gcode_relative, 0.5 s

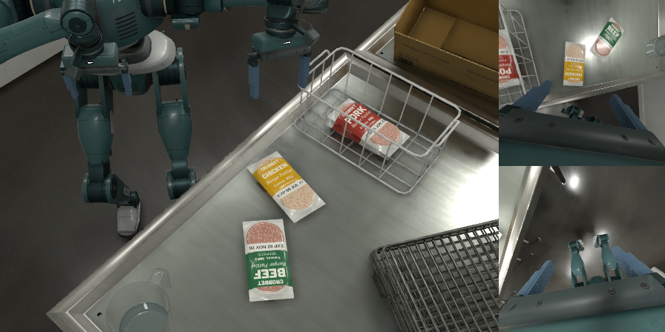R 352 21 236, 0 0 -100, 0 -100 0, 110. L 409 418 279, 35 -2 -94, 37 -91 16, 110. Camera 1237 289 1088, -61 5 -79, 7 100 1

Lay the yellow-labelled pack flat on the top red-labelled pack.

T2 G91 G1 X10.6 Y2.2 Z-41.3 A1.4 B0.7 C1.3 S110.0
